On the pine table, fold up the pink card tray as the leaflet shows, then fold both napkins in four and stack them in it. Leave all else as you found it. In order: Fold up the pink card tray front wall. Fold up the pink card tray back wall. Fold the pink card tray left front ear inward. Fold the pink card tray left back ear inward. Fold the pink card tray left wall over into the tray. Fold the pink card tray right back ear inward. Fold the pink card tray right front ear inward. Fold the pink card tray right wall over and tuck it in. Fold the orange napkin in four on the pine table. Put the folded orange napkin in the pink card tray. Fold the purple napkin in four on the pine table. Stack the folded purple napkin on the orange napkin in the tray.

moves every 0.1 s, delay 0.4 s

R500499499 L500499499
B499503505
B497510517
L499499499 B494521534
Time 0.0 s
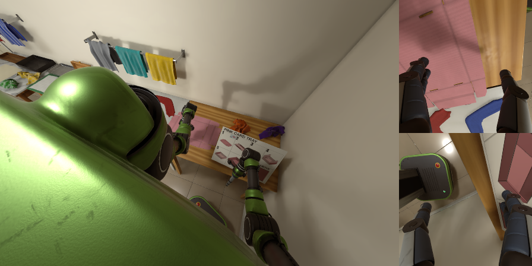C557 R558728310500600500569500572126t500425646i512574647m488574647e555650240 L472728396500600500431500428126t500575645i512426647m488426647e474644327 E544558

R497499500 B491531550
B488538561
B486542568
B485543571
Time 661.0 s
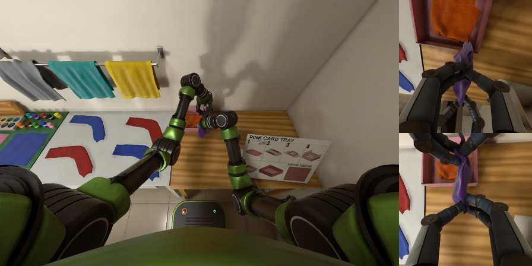C557 R508658366496586550600500507000t500494641i512507645m488506644e548655269 L507656389500600499600500508000t500506641i512493644m488493644e465629311 E500557

Re495519517 Le502515508
R499500499e496517515 Le502513508
Re497513512 L500500499e502510506
Re497511510 Le501508505
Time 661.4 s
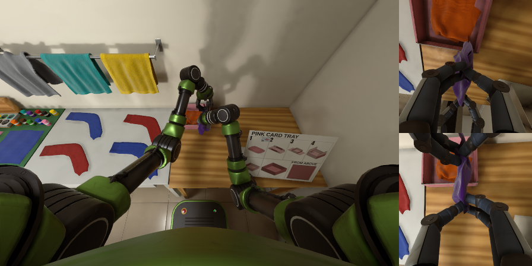C557 R508649366496586550600500507000t500494641i512507645m488506644e547654274 L507647389500600498600501508000t500506641i512493644m488493644e465626313 E500557

L500500499
Re498506506 Le501505503
hold
hold
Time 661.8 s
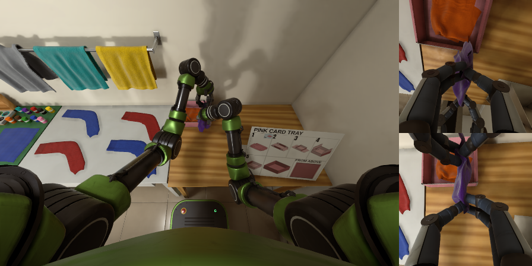C557 R508642366496586550600500507000t500494641i512507645m488506644e545652278 L507640389500600498600500508000t500506641i512493644m488493644e466623315 E500557

hold
hold
hold
hold
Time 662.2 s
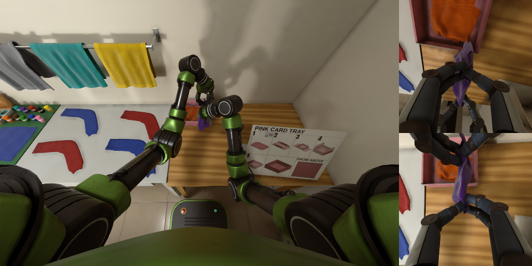C557 R508640366496586550600500507000t500494641i512507645m488506644e545651279 L507638389500600498600501508000t500506641i512493644m488493644e466622316 E500557

hold
R501499502 L501500502
R502498505500501499500 L502499505501501499500
R503497508 L504499509
R503497510501502498500 L505499511502501498500
R504497512501502498500 L505498512502502498500
R505497512501502497500 L506498512502502497500
R506497513501502497500 L506499513502502497500
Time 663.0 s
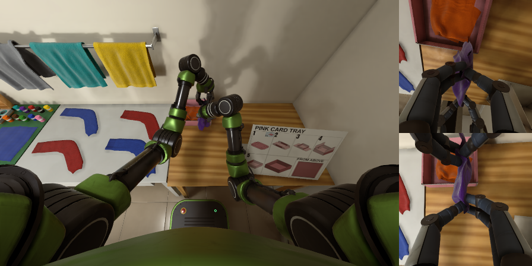C557 R508639367496586550600500507000t500494641i512507645m488506644e545650280 L507638390500600499600500508000t500506641i512493644m488493644e466622316 E500557

R506498514501502497500 L507499514503502497500
R506498515501502497500 L508499516503502497500
R507498515501502497500 L509499516503502497500
R508499515501503497500 L510499516503502497500
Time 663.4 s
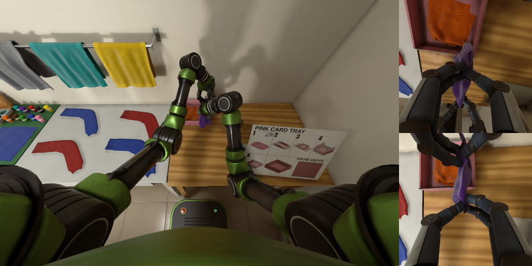C557 R510639371500586550600498505000t500494641i512507645m488506644e544649283 L509637394502600500600498506000t500506641i512493644m488493644e467618318 E500557

R508498516501503497500 L510499516503502497500
R509499517501502497500 L511500517503501497500
R510499517501501497500 L511499518503501497500
R512500517502501496500 L513500518503501497500
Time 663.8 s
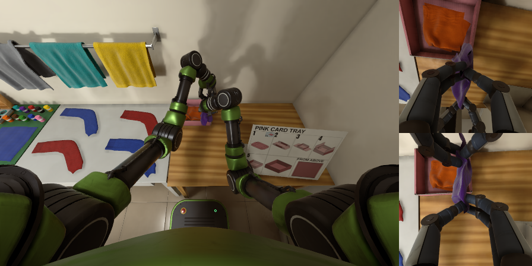C557 R512638376503586551600495503000t500494641i512507645m488506644e544647286 L511637399505600502600495504000t500506641i512493644m488493644e467616320 E500557

R514500518503500496500 L515500518503500497500
R517502518503500496500 L517502518503500497500
R518502518503500496500 L518502519503500497500
R518504518503500496500 L517504518503500497500
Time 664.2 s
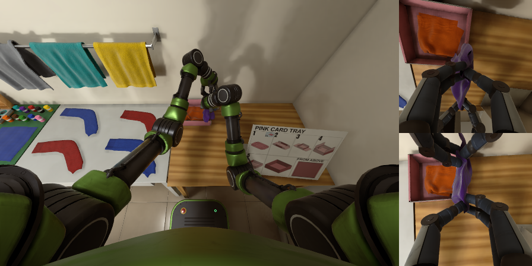C557 R515638382508585552600491500000t500494641i512507645m488506644e544645290 L515637405509599505600491502000t500506641i512493644m488493644e469610324 E500557

R516504517503500496500 L516504518
R513505516503499496500 L512505517503499497500
R509506514503499496500 L509506515503499497500
R505510513503499496500 L504510513
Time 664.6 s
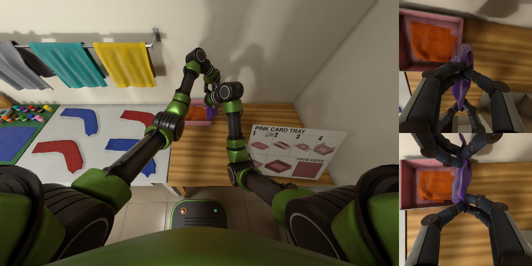C557 R521639388511584554599487500000t500494641i512507645m488506644e545644292 L521638411512599508599488501000t500506641i512493644m488493644e471603327 E500557

R502514512 L502514512502500497500
R500518509502500497500 L500518510502500498500
R499520507 L498520507502500498500
R495519503 L495519503
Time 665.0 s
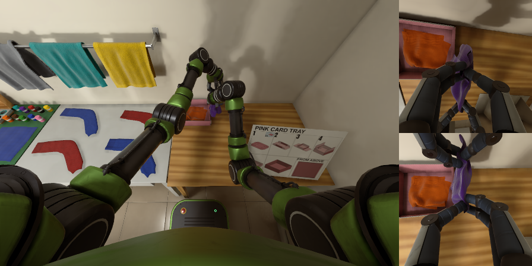C557 R525641394515581556598482500000t500494641i512507645m488506644e546643294 L525640417515598510599485501000t500506641i512493644m488493644e472596329 E500557

R491517500 L491517500501500500500
R485514498501500500500 L485513499501500501500
R481512498 L481511498
R479510498501499500500 L479510498501500501500
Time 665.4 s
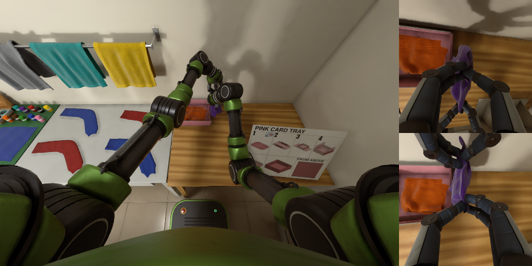C557 R525646397517580557598480500000t500494641i512507645m488506644e546644293 L526645420517598512599483501000t500506641i512493644m488493644e472591331 E500557

R479510498 L479510497
R480509498 L481509498501499501500
R482509498501500500500 L483508497
R483508497 L484508497501500501500
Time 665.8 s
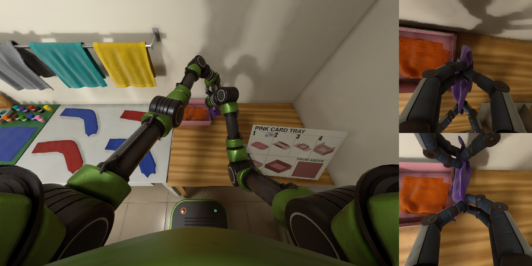C557 R521652398517580558598479499000t500494641i512507645m488506644e544645291 L521650421516598512599484501000t500506641i512493644m488493644e469594331 E500557

R484507497 L484507497501500501500
R485506497 L485506498501500501500
R486506498 L486506498
R487506498 L488505498501500501500
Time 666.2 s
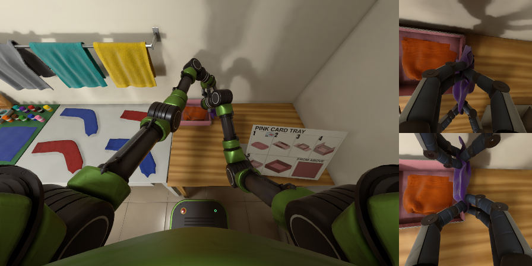C557 R516654398517580558598479500000t500494641i512507645m488506644e543645290 L516653421515598513599484501000t500506641i512493644m488493644e467598330 E500557

R488505498 L489505498
hold
hold
hold
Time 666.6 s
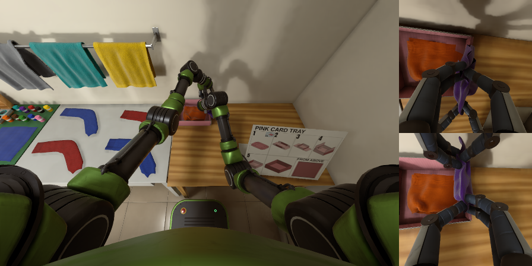C557 R512657398517579559598479500000t500494641i512507645m488506644e541645290 L512656421515598514599485501000t500506641i512493644m488493644e465602329 E500557

L499499498
hold
hold
R496500498 L497500498
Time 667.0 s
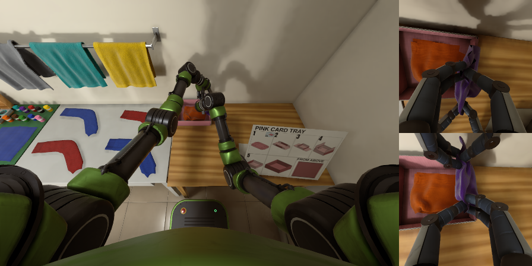C557 R509658398517579558598479499000t500494641i512507645m488506644e541645290 L509657421514598514599486501000t500506641i512493644m488493644e464603328 E500557

R494502498 L495501498
R492503498 L493502498500500501500
R491504498 L492503498
R490504498 L491504498
R489504498 L490505498500500501500
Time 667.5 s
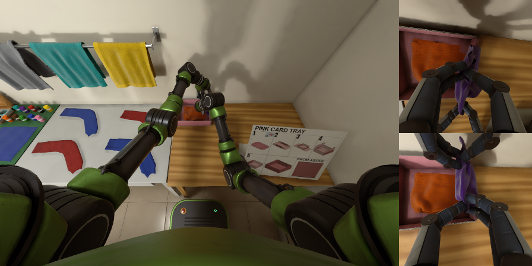C557 R508659398517579559598479499000t500494641i512507645m488506644e540645290 L508658421514598514599486501000t500506641i512493644m488493644e463604328 E500557

R489505498 L489505498
R488505497501500500500 L489505498500500501500
R487506497 L488506498500500501500
R487507497 L488507498500500502500
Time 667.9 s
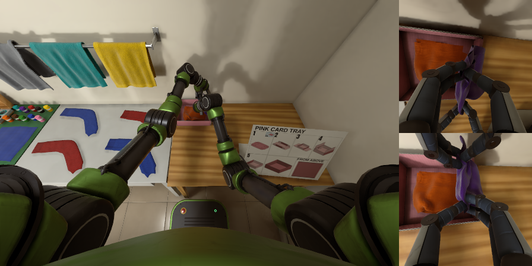C557 R506660398517579558598479500000t500494641i512507645m488506644e539645289 L505659421513598514599487501000t500506641i512493644m488493644e462605328 E500557

R486507498 L487507498
R486508498 L487507498
R485508498 L486508498
R485508498 L486508498501500501500
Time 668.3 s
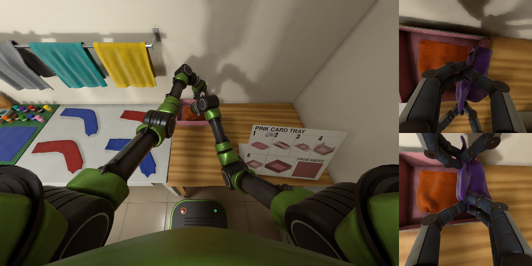C557 R502662398517579559598479499000t500494641i512507645m488506644e538645289 L502661421512598514599488501000t500506641i512493644m488493644e461606328 E500557

R486508498501499500500 L486508498
R486508498 L487509499
R486509498 L487509499501499501500
R486509498 L487509499
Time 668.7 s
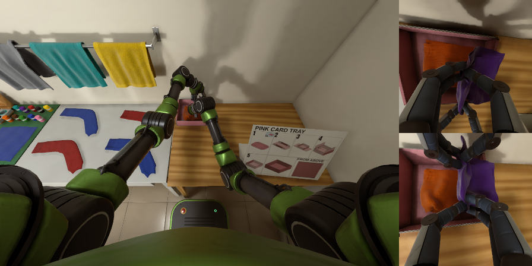C557 R498665398517579559598479499000t500494641i512507645m488506644e537645289 L498664421511598514599489501000t500506641i512493644m488493644e459607328 E500557

R486509498 L486509499
R486509498 L486509499501500501500
R486510498501500501500 L487509498
R486509498 L488509498
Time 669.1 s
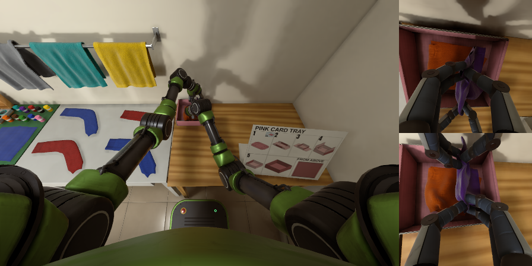C557 R494668398517579559598479500000t500494641i512507645m488506644e535644289 L494667421510598515599490501000t500506641i512493644m488493644e457609327 E500557

R487509498 L488509498501500501500
R488508498 L488509499
R488508498 L488508499500500502500
R488508498 L489508499
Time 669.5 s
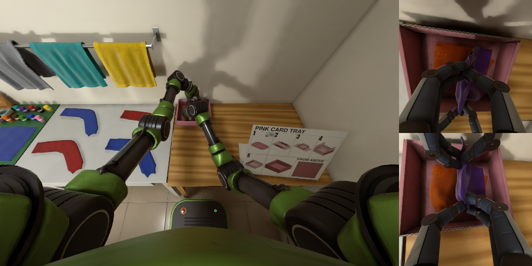C557 R489672398517578560598479500000t500494641i512507645m488506644e534644289 L489670421509598516600490501000t500506641i512493644m488493644e455610326 E500557

R488508498500500501500 L490507499
R489507498 L490507498
R490506498 L491506498
R491506498 L492505499
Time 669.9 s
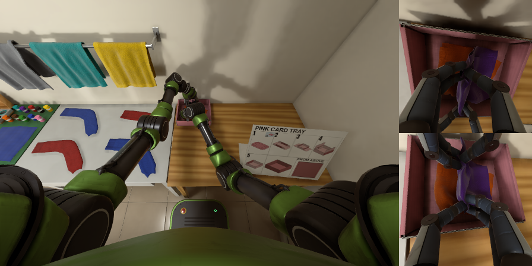C557 R486674399517578560598479499000t500494641i512507645m488506644e532643289 L486673422508598516600492501000t500506641i512493644m488493644e454610327 E500557

R492505498 L493505499
R493504498501500501500 L494504499500500501500
L496502498
hold
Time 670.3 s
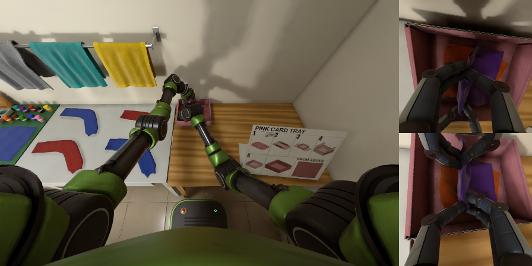C557 R483677399517579560598480499000t500494641i512507645m488506644e531643290 L483676422508598516600492501000t500506641i512493644m488493644e452610327 E500557

L499499498
hold
R499499498
hold
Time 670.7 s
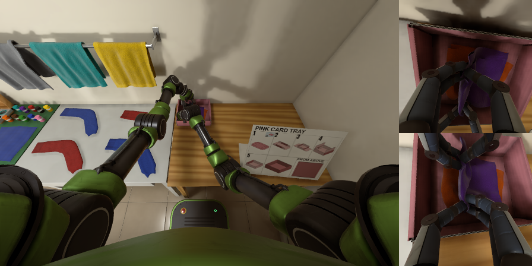C557 R481678399516578560598480499000t500494641i512507645m488506644e531643289 L481677422507599516600493501000t500506641i512493644m488493644e452609327 E500557

R498499498500499502500 L500499498
R497500498500499503500 L498502498501500501500
R496502498500500505500 L497505498501500502500
R495505498500500506500 L496507498500500503500
R495506498500500507500t500508497i500492496m500493497 L496507498500500504500t500491496i500507497m500508496
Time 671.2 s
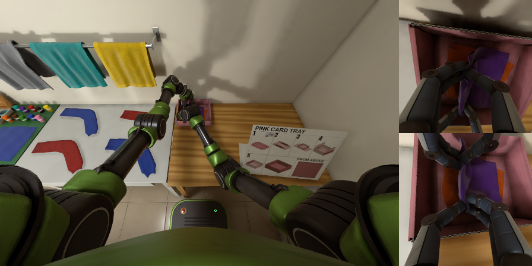C557 R481678399516578560598481499000t500494641i512507645m488506644e531643290 L481678422507599516600493501000t500506641i512493644m488493644e452609328 E500557

R496506498500500507500t500505499i500495498m500495499 L497505499500500505500t500494498i500505499m500506498
R497504497500500507500t500504499i500496498m500497499 L498504498500500506500t500495498i500504498m500505498
R497502497501500508500t500498501i500500499m500501500 L499501498500500507500t500501501i500499500m500501500
R497499498501500508500t500489503i500508501m500509501 L498499497500500507500t500511503i500491502m500492502
